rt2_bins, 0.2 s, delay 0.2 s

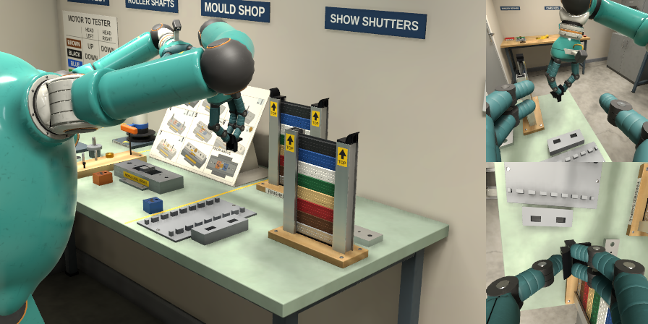R 398 -318 251, 23 4 -97, 97 -4 23, 5, tips 0 -11 144, 12 11 146, -12 11 146. L 477 -133 375, -47 -86 -21, -87 49 -6, 70, tips 0 44 146, 12 -43 147, -12 -43 147. Base. Camera -780 -1282 652, 75 59 -29, 62 -79 0

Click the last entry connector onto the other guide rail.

0 135 121 141 139 130 83 255 128 128 128 128 128 128 128 128 128 128 128 128 128 128 128 113 128 128 128 128 128 128 128 128 128 128 128 128
